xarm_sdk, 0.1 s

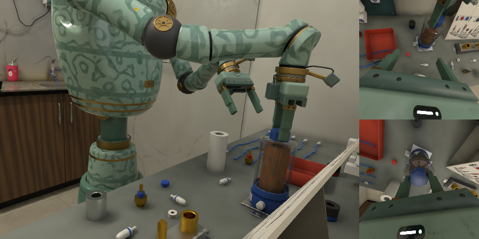R 576 -102 994, -1 0 -100, 37 -93 0, 44. L 470 18 1017, 57 -37 -74, -55 -84 0, 95. Base. Camera 596 -728 1144, -40 89 -23, 90 43 8
right.set_servo_cartesian([575.5, -101.8, 994.4, -180.0, 0.7, 21.5])
right.set_gripper_position(341)
left.set_servo_cartesian([469.9, 18.4, 1017.3, 179.7, -42.6, -33.0])
left.set_gripper_position(734)
base.move(0.0, 0.0, 0.0)

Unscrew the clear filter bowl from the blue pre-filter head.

right.set_servo_cartesian([576.9, -102.4, 994.8, -180.0, 0.7, 47.5])
right.set_gripper_position(473)
left.set_servo_cartesian([470.2, 18.5, 1017.1, 179.7, -42.6, -33.0])
base.move(-0.1, 0.0, 0.0)
